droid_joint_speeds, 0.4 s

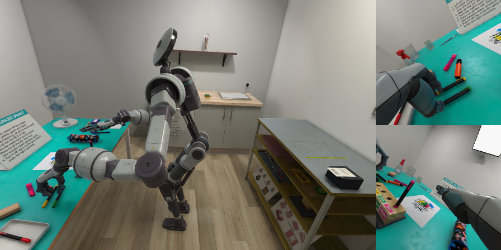R joints 47 25 -51 119 8 -52 31, 622 122 103, 34 30 -89, 72 52 46, 36, tips 73 128 92, 38 178 119, 6 189 126. L joints -8 61 22 112 39 -58 42, 531 629 62, 0 1 -100, -91 -42 0, 21, tips 21 -37 153, 33 -79 155, 9 -78 154. Torso joints 467. Base. Camera -258 1206 810, 15 -90 -42, -98 -19 5

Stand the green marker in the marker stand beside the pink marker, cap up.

[0.00, 0.00, 0.00, 0.00, 0.00, 0.00, 0.00, 0.70, 0.000, 0.000, 0.000, 0.000, 0.000, 0.000, 0.000, 0.000, 0.000, 0.22, -0.06, -0.33, -0.02, -0.20, 0.00, 0.14, 0.83, 0.000, 0.000, 0.000, 0.000, 0.000, 0.000, 0.000, 0.000, 0.000, 0.000, 0.000, 0.000, 0.000]
